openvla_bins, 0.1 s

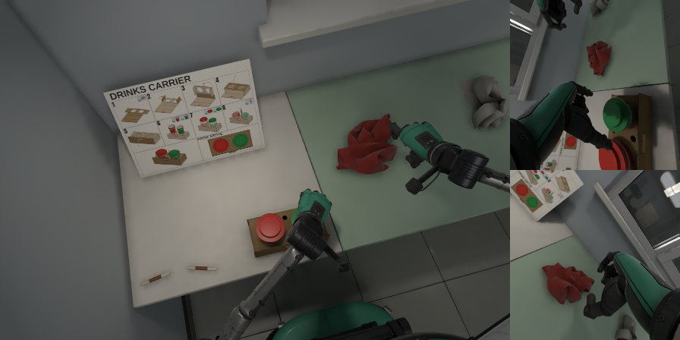R 378 -57 909, 9 15 99, -48 -86 17, 31, tips 16 15 107, 16 78 108, 6 43 74, -10 40 66, -21 39 60. L 137 113 918, -21 20 96, -62 73 -29, 71, tips 16 11 123, 15 -105 124, 6 -44 74, -10 -40 66, -22 -39 59. Base. Camera 1035, -5 -42 -90

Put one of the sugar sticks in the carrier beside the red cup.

128 128 128 128 128 128 81 128 128 128 128 128 128 128 128 128 128 128 128 128 128 128 128 128 128 128 128 128 189 128 128 128 128 128 128 128 128 128 128 128 128 128 128 128 128 128 128
